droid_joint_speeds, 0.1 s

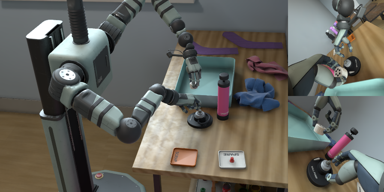R joints 66 19 99 110 39 57 -64, 472 102 80, 20 28 -94, 86 41 31, 33, tips 13 16 105, 20 62 106, 5 62 105, -9 34 56. L joints 147 51 5 119 -3 -14 -87, 456 220 135, 10 -15 -98, -54 82 -18, 26, tips 14 -19 105, 20 -58 105, 5 -58 105, -8 -36 47. Torso joints 671. Base. Camera 831 -1401 1158, -30 79 -54, 95 31 -7

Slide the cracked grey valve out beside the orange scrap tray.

[0.17, -0.36, 0.45, -0.72, 0.88, -0.75, 0.57, 0.65, 0.000, 0.014, 0.000, 0.000, -0.020, -0.005, 0.000, 0.000, 0.000, 0.000, 0.000, 0.000, 0.04, 0.02, -0.04, 0.01, 0.01, -0.02, -0.02, 0.87, -0.005, 0.010, 0.001, 0.000, 0.000, 0.000, 0.000, 0.000, 0.000, 0.000, 0.000, 0.000, 0.000, 0.000, 0.000, 0.00]
